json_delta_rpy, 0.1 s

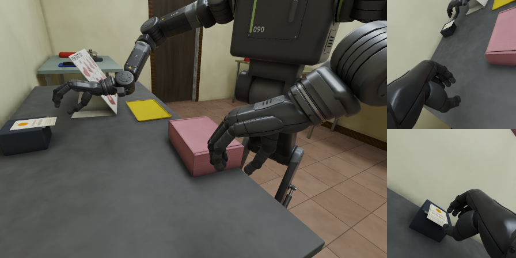R 523 -485 900, 65 -25 -72, 67 -25 69, 26, tips 15 26 124, 21 67 125, 4 68 125, -13 68 122, -27 70 109. L 442 134 948, 5 -13 -99, -35 93 -14, 30, tips 15 -24 124, 21 -70 125, 4 -69 125, -12 -70 122, -27 -72 109. Base. Camera 709 256 1143, -69 -58 -43, -66 75 5

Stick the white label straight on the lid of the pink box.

{"right": {"position": {"x": 0.6, "y": -0.7, "z": -7.2}, "rotation": {"roll": -1.3, "pitch": -3.3, "yaw": 0.0}}, "left": {"position": {"x": 0.3, "y": -0.2, "z": -0.1}}}
